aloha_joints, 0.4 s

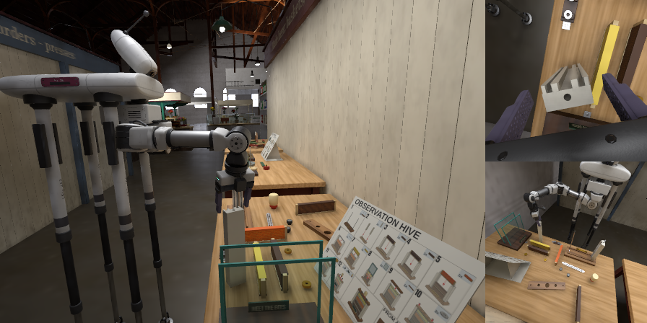R joints 92 100 -94 80 -69 97 -127, 579 -419 272, -11 23 -97, 91 42 0, 86. Torso joints 676. Base. Camera 586 -1176 560, 4 98 -19, 100 -4 -3
[1.612, 1.737, -1.632, 1.397, -1.197, 1.698, -2.222, 0.78, 0.676, 0.000, 0.000, 0.000]

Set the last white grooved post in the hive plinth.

[1.613, 1.723, -1.642, 1.400, -1.208, 1.685, -2.223, 0.78, 0.676, 0.000, 0.000, 0.000]
